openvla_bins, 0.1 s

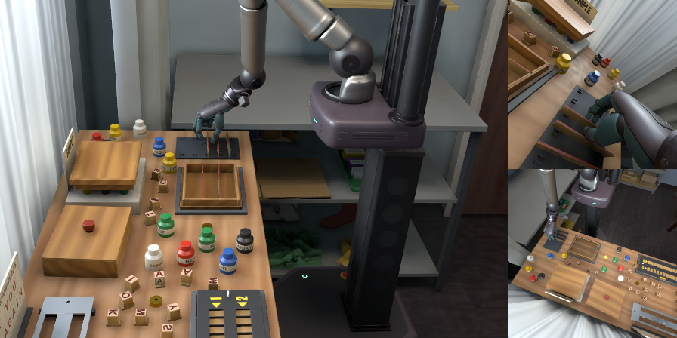R -138 -90 1877, -12 86 49, -99 -6 -12, 12, tips 15 34 125, 24 60 125, 6 60 125, -10 40 66, -22 39 60. Base. Camera 1693, 5 -87 -50

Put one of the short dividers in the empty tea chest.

128 128 128 128 128 128 11 128 133 128 128 124 128 128 124 128 128 128 128 128 128 128 128 128 128
